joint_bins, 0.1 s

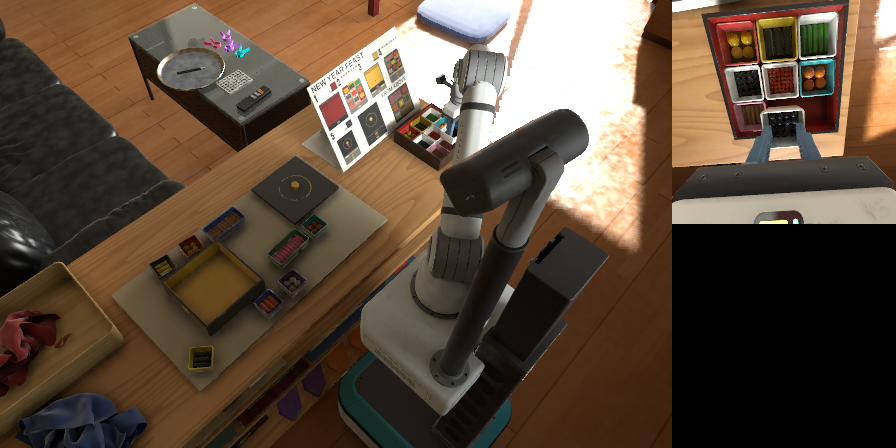R joints 55 47 86 0 47 -55, 414 -505 102, 0 0 -100, 1 -100 0, 34. Torso joints 494. Base. Camera -212 643 1308, 42 -41 -81, -70 -71 0

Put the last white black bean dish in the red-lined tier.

128 128 129 128 126 129 87 128 128 128 128
